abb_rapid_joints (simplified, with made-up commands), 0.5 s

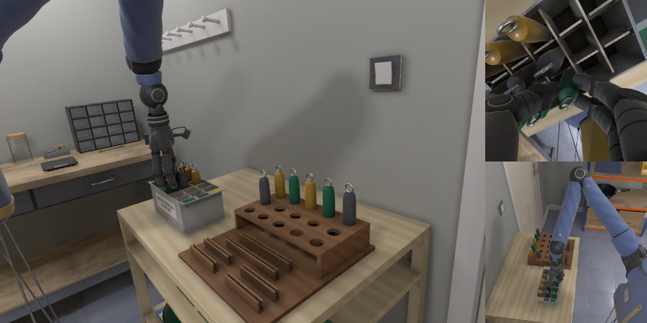R joints -42 134 29 138 -50 5 -57, 534 -301 134, 4 5 -100, -72 -69 -6, 17, tips 0 -20 177, 15 18 178, -15 20 178. Torso joints 708. Base. Camera 67 -1084 432, 68 67 -28, 68 -73 -10
MoveAbsJ [-41.7,134.0,29.3,137.5,-50.0,5.1,-57.1], v10, fine, tool0;
g_MoveTo 16.9;
Set_thumb [0.0,-20.1,176.8];
Set_index [15.2,18.3,178.2];
Set_middle [-15.2,20.3,178.2];
Set_torso [708.3];
Set_base [0.0,0.0,0.0];

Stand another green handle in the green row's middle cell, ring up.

g_MoveTo 27.0;
Set_thumb [0.0,-25.4,176.8];
Set_index [15.2,24.6,178.1];
Set_middle [-15.2,25.1,178.2];
